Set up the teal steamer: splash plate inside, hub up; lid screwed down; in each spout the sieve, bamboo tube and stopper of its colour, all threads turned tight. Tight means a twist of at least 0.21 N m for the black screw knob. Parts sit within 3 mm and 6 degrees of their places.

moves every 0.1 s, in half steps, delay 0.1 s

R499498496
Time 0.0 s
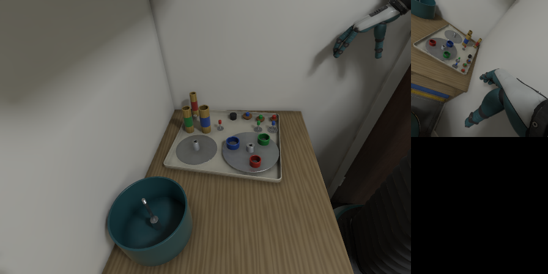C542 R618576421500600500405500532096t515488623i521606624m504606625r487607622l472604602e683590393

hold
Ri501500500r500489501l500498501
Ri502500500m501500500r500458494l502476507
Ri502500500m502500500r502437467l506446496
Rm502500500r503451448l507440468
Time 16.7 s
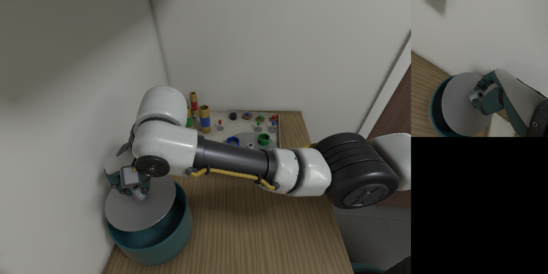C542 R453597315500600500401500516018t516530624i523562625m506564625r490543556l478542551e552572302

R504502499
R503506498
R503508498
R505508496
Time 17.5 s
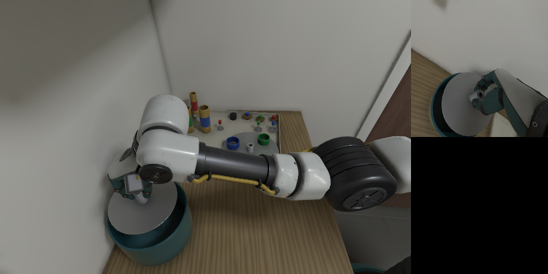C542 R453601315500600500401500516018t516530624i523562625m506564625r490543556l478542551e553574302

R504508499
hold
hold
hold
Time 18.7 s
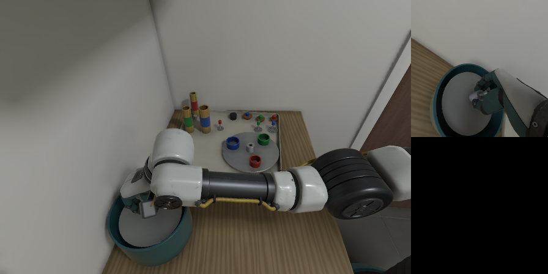C542 R453619315500600500401500516018t515530624i523562625m506564625r490543556l478542551e555582302

R503526498
R504516499
R503506498
hold
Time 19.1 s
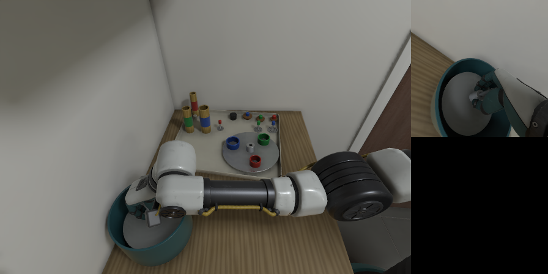C542 R453625315500600500401500516018t515530624i523562625m506564625r490543556l478542551e556584302

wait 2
Rt501510497i500495499m500495498
Rt500503499i500498499m500498499
R504494499t500499500i500501500m500501500
R504492499t500497500i499504500m500503500
R504480499t500495500i500505500m500505500
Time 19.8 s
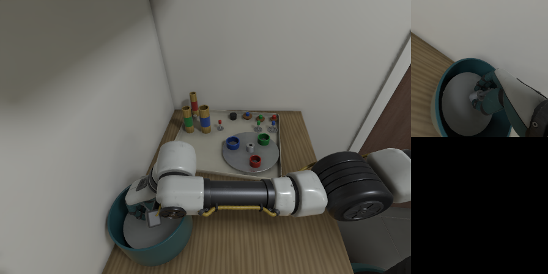C542 R453625315500600500401500516020t515528624i524563625m506564625r490543556l478542551e556584302

R503464498t500492500i500509500m500508500r500499502l500498503
R502436499t500494500i500507500r500498506l500499503
R503416498t500497500m500503500r500499504l501498505
R503406498l501499503
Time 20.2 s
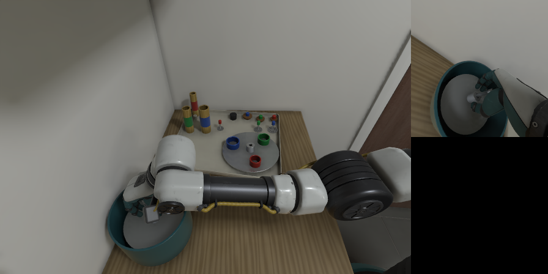C542 R453620315500600500401500516036t515521624i524572625m506572626r490541559l478541553e556583302

R504412499r500500502
R511432505500504500500l500500502
R519452513500508500500t500499500i500501500m500501500r500500502
R540476531500514500500r500500502l500500502
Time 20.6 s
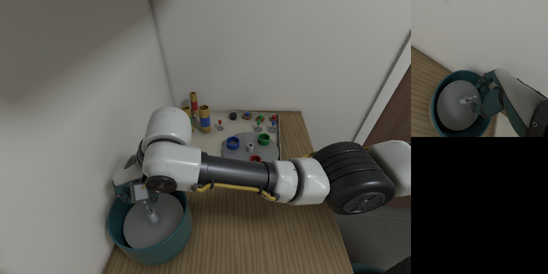C542 R453605315500600500401500516037t515520624i523573625m506573626r490541562l478540556e554577302

R558492549500522500500r500500502
R578510567500528500500r500500502l501500501
R588518577500534500500l501500501
R596526581500536500500r500499501
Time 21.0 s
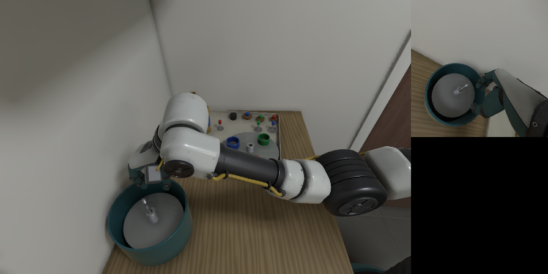C542 R462603323500600500404500529039t515520624i523574625m506574626r490541565l478540558e558588306

R594526582502536499500r500499501
R594528582500536497500
R593528581499536498500
R593530581500536500500
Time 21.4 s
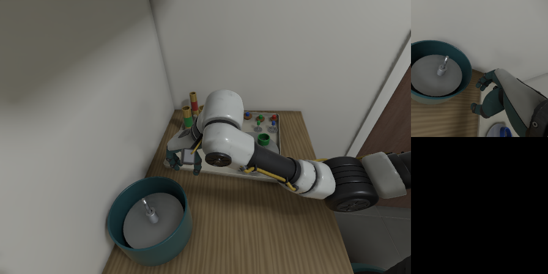C542 R480608339500600500413499550039t515520624i523574625m506574626r490540566l479540559e568603316

R593528581500536500500
R594528582502536499500
R593528581500536497500
R593528581500536497500
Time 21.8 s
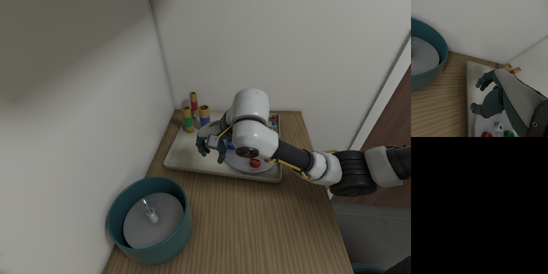C542 R497614354499600500427499569039t515520624i523574625m506574626r490540566l479540559e581612330

R591526577500534500500
R579524568500530500500
R567520558500526500500
R552516544500520500500
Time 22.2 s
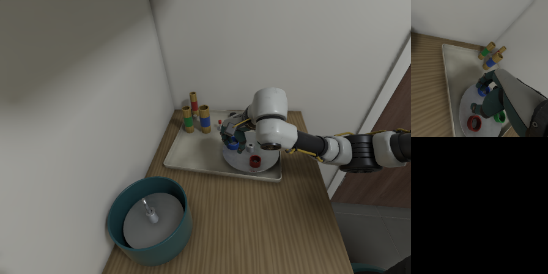C542 R514620369499600500444499583039t515520624i523574625m506574626r490540566l479540559e597613348

R543514535500516500500
R540514531500516500500
R537516530500516500500
R536518529500514500500
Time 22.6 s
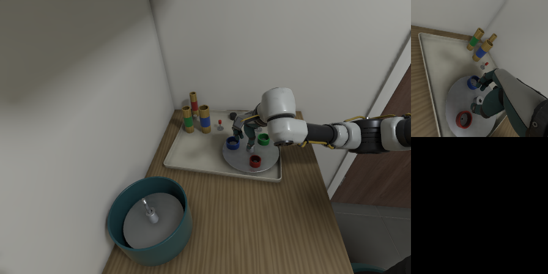C542 R522624377499600500455499589039t515520624i523574625m506574626r490540566l479540559e608609359

R533522528499514498500
R524524520500510500500
R515526511500508500500
R508518501
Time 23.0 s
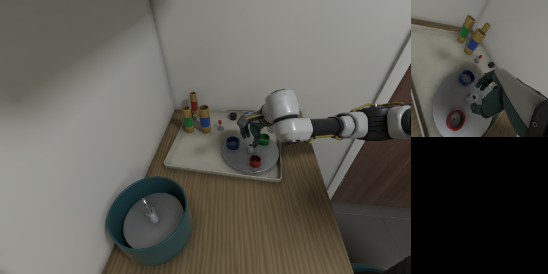C542 R528628382500600500463500593039t515520624i523574625m506574626r490540566l479540559e615604366

hold
R502498499
hold
hold
hold
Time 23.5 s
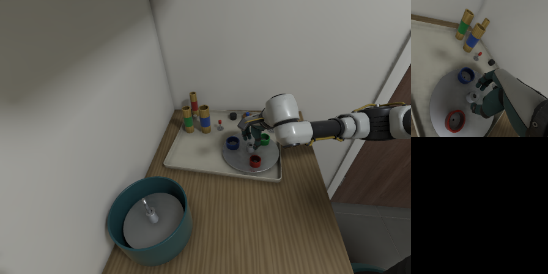C542 R529631383500600500465500594039t515520624i523574625m506574626r490540566l479540559e616605366

R499504498
R499514498
R499522498
R500524500502498499500t500505500i500496500m500495500
R502522499
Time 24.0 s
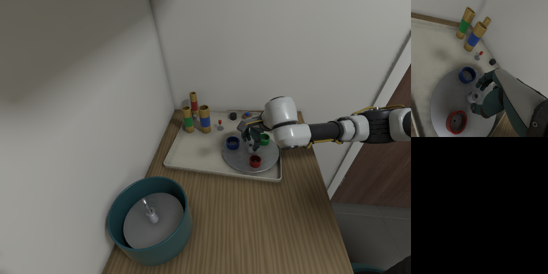C542 R528634383500600500465500594039t515520624i523574625m506574626r490540566l479540559e616607365

R502518499t500505500i500496500m500494500
Rt500504500i500496500m500494500
R500502497t500504500i500496500m500494500
Rt500504500i500496500m500499500
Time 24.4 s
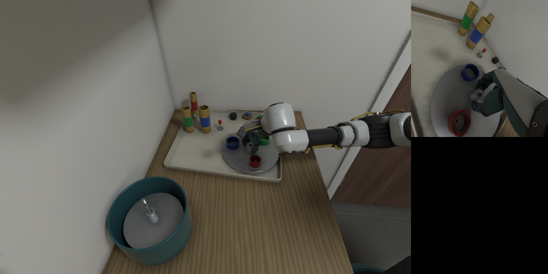C542 R528638383500600500464500593027t515525624i523569625m506567626r490540566l479540559e617609362

Rt500499500i500496500
Ri500496500
Rt501508498i500498499m500495498
Rt502521494i499494498m500490496r500500497l500500498
Rt502526492i499492497m500488495
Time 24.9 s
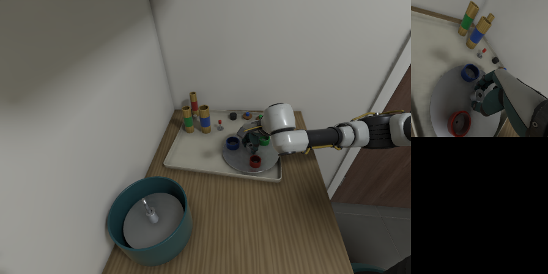C542 R528638383500600500464500593024t515525624i524564625m506565625r490540566l479540559e616609362

Ri498490497r500500497l501500497
Rm500488495r500500497
Rt502524492m500487495r500500497l501501498
Ri499489497r500500497l500500498
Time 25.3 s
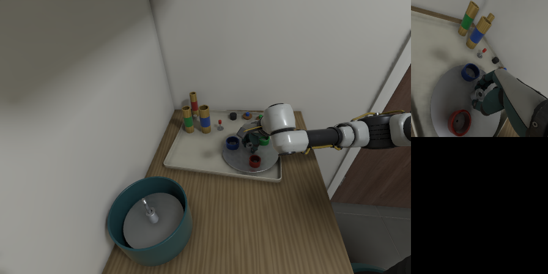C542 R528638383500600500464500593021t515528624i523565625m506565625r490540562l479540556e616610362

Rm499487495r500500497l500500498
R502496499t502526491l500500498
Ri498489496m499486494r500501498l500501498
Rt502527490i498488496r500501498l500501498
hold
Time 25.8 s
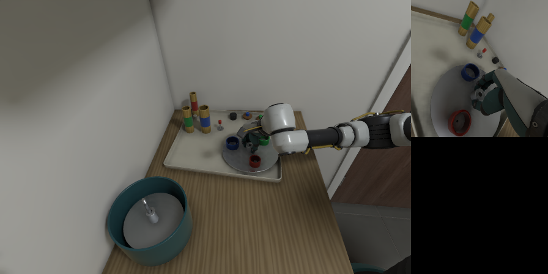C542 R528638383500600500464500593021t515528624i524564625m506565625r490541558l479541552e616609362

Rt503528489r500501499l500501499
Ri498487496m500485494
hold
R500496500t503529488r499501499
Ri497486495m499484493
Rt503530488r500502499
R503488498i497485495
R505474496498502501500
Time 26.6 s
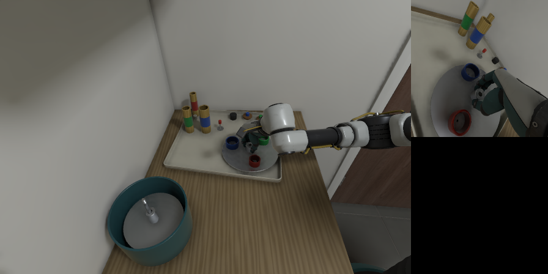C542 R528638383500600501464500593020t515529624i524565625m505565625r490542556l478542551e616609362

R505456496
R501444494498498501500
R493438490500492500500
R481442481500486500500
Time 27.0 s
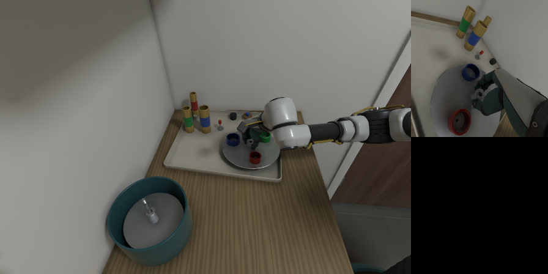C542 R529632383500600500464500593020t515529624i524565625m505565625r490543556l478542551e616606366

R468446469500480500500
R458448459500474500500
R446446450500468500500
R436442440500462500500
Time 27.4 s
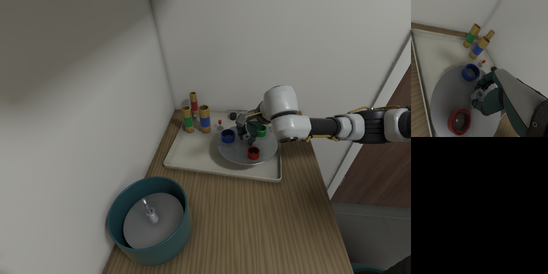C542 R523623378500600499453501588020t515529624i524565625m505565625r490543556l478542551e609606363

R428438431500458500500
R425438428501458502500
R423440428501458502500
R423444428501458502500
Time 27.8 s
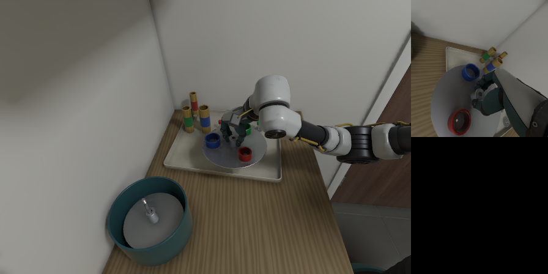C542 R510613367500600499433501574020t515529624i524565625m505565625r490543556l478542551e593610348

R421446426500456500500
R420450424498456501500
R420454424498458501500
R420456424500458503500t502530488
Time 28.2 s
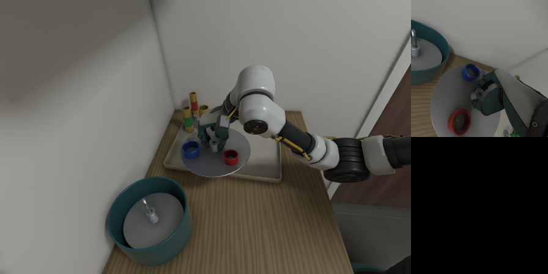C542 R495604353501600499415501552020t515529624i524565625m505565625r490543556l478542551e577606333

R419460423501458502500
R418464421501458502500
R418470421501458502500
R416474422500458503500
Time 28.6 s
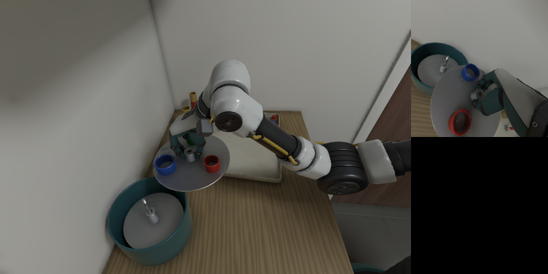C542 R479597339501600500404501527020t515529624i524565625m505565625r490543556l478542551e564596321

R421480426500460503500
R428484431500464503500
R440488442500470503500
R453490453498476501500
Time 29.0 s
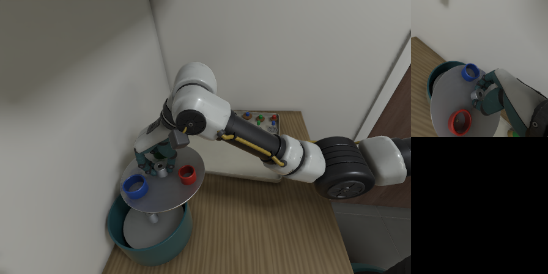C542 R463594325501600500400501501020t515529624i524565625m505565625r490543556l478542551e556583312

R463496463498480501500
R466502468498482501500
R473510473501484502500
R484514482501490502500
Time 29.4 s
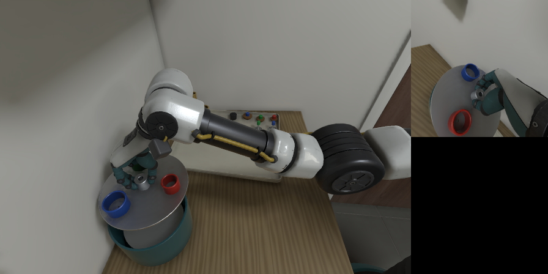C542 R455595317501600499401501486020t515529624i524565625m505565625r490543556l478542551e552572308

R496514491
R502508496
hold
hold
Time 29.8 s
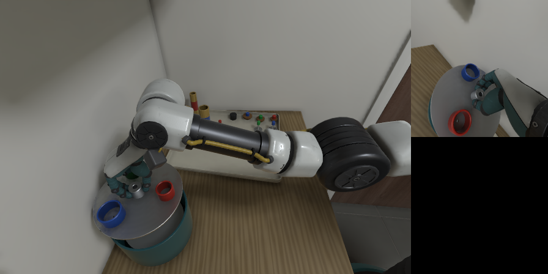C542 R452598315500600500402500482020t515529624i524565625m505565625r490543556l478542551e551569307

hold
hold
hold
R506492498
hold
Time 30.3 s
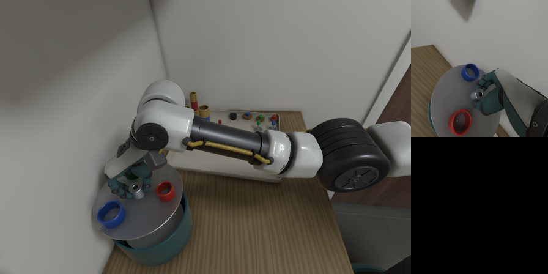C542 R452598315500600500402500482020t515529624i524565625m505565625r490543556l478542551e551569307

hold
R506492498
hold
hold
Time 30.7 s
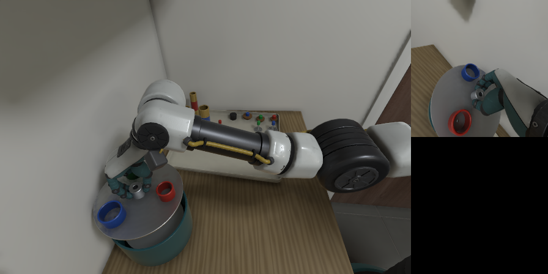C542 R452598315500600500402500482020t515529624i524565625m505565625r490543556l478542551e552569307

hold
R508496497
R509498496
R509502496
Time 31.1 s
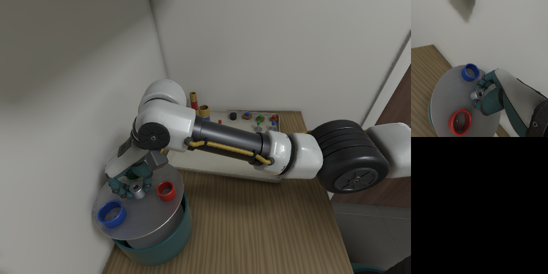C542 R453598315500600500402500482020t515529624i524565625m505565625r490543556l478542551e552570307

R505504496
R503506498
R503506498t502529489i497484494
R506506498
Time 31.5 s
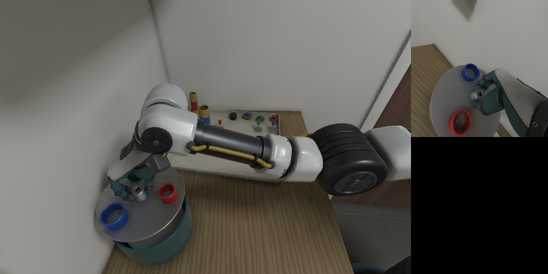C542 R453600315500600500402500482020t515529624i524565625m505565625r490543556l478542551e552572307

R506506498
R503508498
R503508498
R503508498
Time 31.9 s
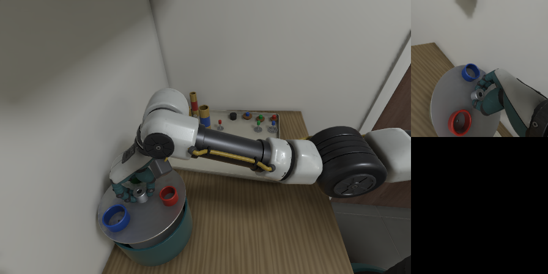C542 R453603315500600499402500482021t515529624i523564625m505565625r490543556l478542551e553573307

R504506499
R504506499
R504506499
R503506498
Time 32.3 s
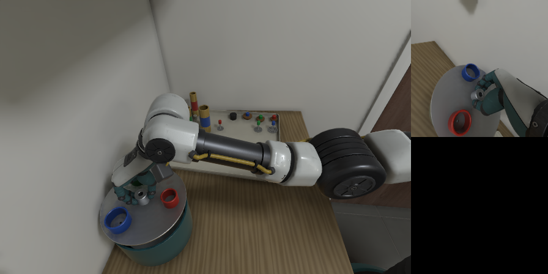C542 R453605315500600499402500482021t515529624i523564625m505565625r490543556l478542551e553574307

R503506498
R505508496
R505508496
R503506498
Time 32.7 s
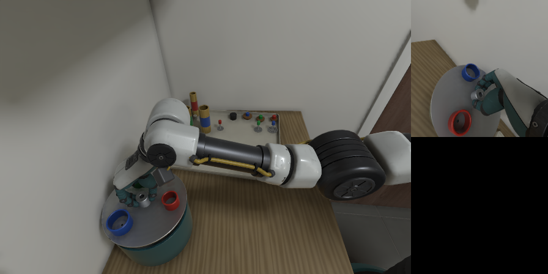C542 R453608315500600500402500482021t515529624i523564625m505565625r490543556l478542551e553576307

R504506499
R504506499
R504506499
R503506498
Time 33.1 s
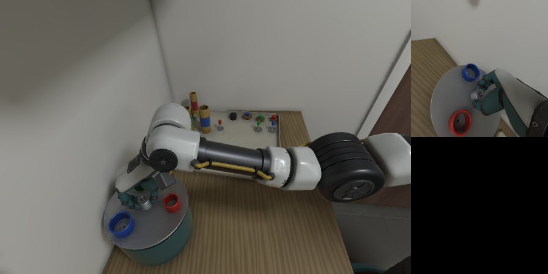C542 R453610315500600499402500482021t515529624i523564625m505565625r490543556l478542551e554577307

R503506498
R505508496
R503506498
R506506498
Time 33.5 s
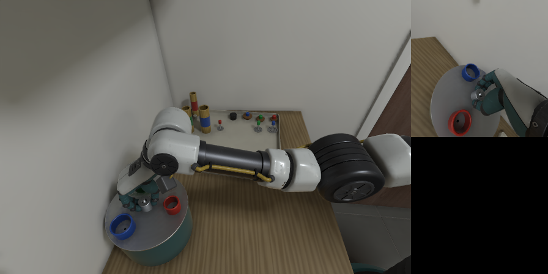C542 R453613315500600500402500482021t515529624i523564625m505565625r490543556l478542551e554578307

R504502499
Rt501530488
hold
hold
